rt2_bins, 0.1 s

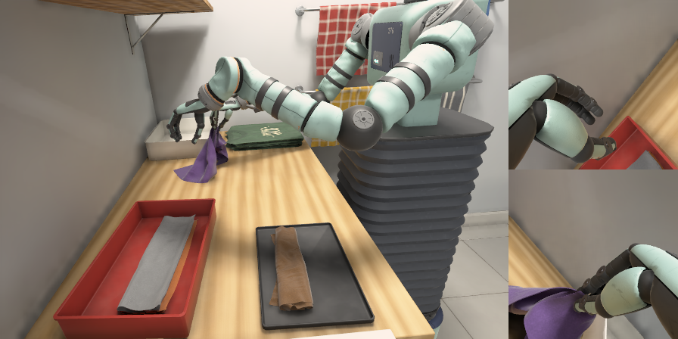R 610 -126 950, 45 7 -89, 87 18 46, 0, tips 13 30 106, 19 42 106, 3 43 107. L 651 198 1022, 23 -4 -97, -96 16 -23, 27, tips 12 -19 104, 18 -59 105, 3 -60 105. Base. Camera 493 907 1258, -1 -90 -43, -100 3 -5

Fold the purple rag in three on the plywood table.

0 120 131 134 127 132 127 254 128 128 128 128 128 128 128 128 128 120 128 127 128 129 122 167 128 128 128 128 128 128 128 128 128 128 128 128
